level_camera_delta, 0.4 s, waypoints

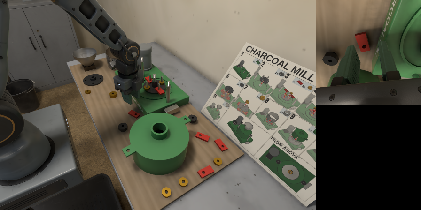R -96 436 524, 1 100 0, 61 -1 79, 32. Base. Camera 521, 0 67 74, 100 -1 0

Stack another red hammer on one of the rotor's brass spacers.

R486527491500494501500 B500500500
